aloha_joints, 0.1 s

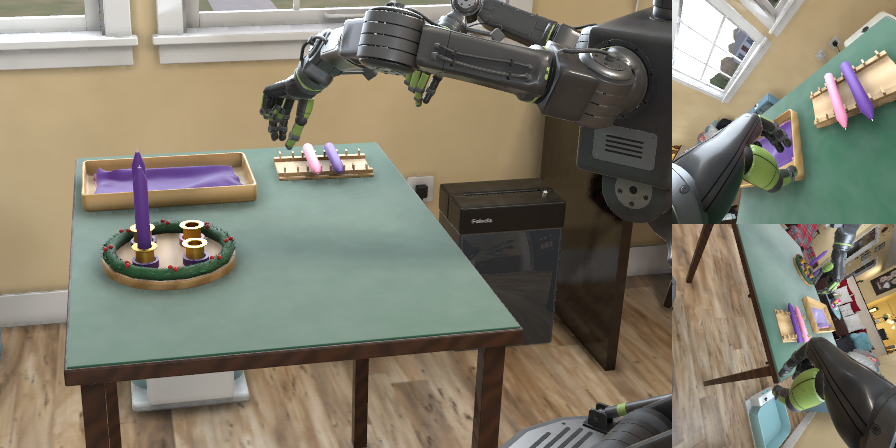R joints 70 28 -47 59 88 -82 -74, 622 -178 100, 25 1 -97, -1 100 0, 5, tips 15 32 124, 16 61 125, 6 44 74, -10 40 66, -22 39 60. L joints 112 45 -124 89 71 -38 32, 629 263 117, 17 17 -97, -93 36 -10, 28, tips 15 -25 124, 24 -68 125, 6 -68 125, -10 -40 66, -21 -39 59. Torso joints 307. Base. Camera -649 1692 720, 58 -72 -38, -78 -63 1
[1.947, 0.789, -2.157, 1.546, 1.247, -0.665, 0.566, 0.29, 0.015, -0.025, 0.124, 0.024, -0.068, 0.125, 0.006, -0.068, 0.125, -0.010, -0.040, 0.066, -0.021, -0.039, 0.059, 1.223, 0.496, -0.821, 1.024, 1.536, -1.438, -1.300, 0.05, 0.015, 0.032, 0.124, 0.016, 0.061, 0.125, 0.006, 0.044, 0.074, -0.010, 0.040, 0.066, -0.022, 0.039, 0.060, 0.307, 0.000, 0.000, 0.000]

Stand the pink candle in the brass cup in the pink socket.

[1.893, 0.715, -2.106, 1.578, 0.985, -0.798, 1.071, 0.29, 0.015, -0.025, 0.124, 0.024, -0.069, 0.125, 0.006, -0.068, 0.125, -0.010, -0.041, 0.065, -0.021, -0.039, 0.060, 1.223, 0.496, -0.821, 1.024, 1.536, -1.438, -1.300, 0.05, 0.015, 0.033, 0.124, 0.015, 0.061, 0.125, 0.006, 0.044, 0.074, -0.010, 0.040, 0.066, -0.021, 0.039, 0.060, 0.307, 0.000, 0.000, 0.000]
